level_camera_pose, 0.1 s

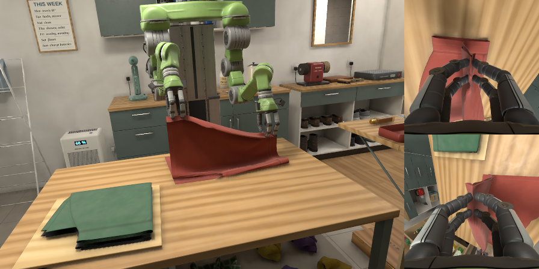R -110 240 981, 10 88 -46, -27 46 84, 0, tips 18 -4 148, 18 12 147, -18 10 147, -18 -6 148. L 261 371 1092, 5 97 -25, 32 -25 -91, 1, tips 18 6 146, 18 -11 145, -18 -9 146, -18 7 147. Base. Camera 488, -2 31 95, 100 7 0
R473560495510588454473546584000t500500500i500500500m500500500r500500500 L565593523505597475532475409001t500500500i500500500m500500500r500500500 B500500500

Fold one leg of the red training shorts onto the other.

R472560496510588454473547584000t500526484i500464478m500465478r500535476 L565592524505597475532474409000t501478487i500532482m500533479r500465477 B499500500
